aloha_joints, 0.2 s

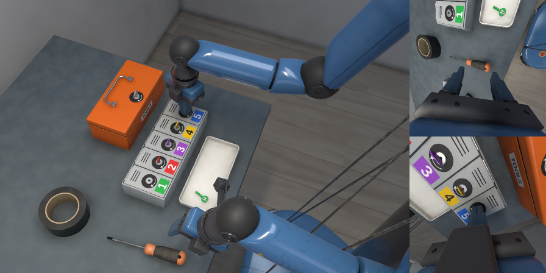R joints -2 13 83 0 -97 -61, 518 -197 78, 0 0 -100, 89 -45 0, 1. L joints -7 -21 124 0 -79 93, 397 174 133, 42 -6 -90, -90 7 -43, 60. Torso joints 783. Camera 303 460 992, 13 -53 -84, -96 -27 3
[-0.129, -0.358, 2.172, 0.000, -1.374, 1.616, 0.64, -0.042, 0.231, 1.453, 0.001, -1.686, -1.066, 0.01, 0.783]

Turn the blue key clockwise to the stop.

[-0.130, -0.358, 2.172, 0.000, -1.373, 1.616, 0.64, -0.041, 0.231, 1.451, 0.002, -1.684, -0.605, 0.00, 0.783]
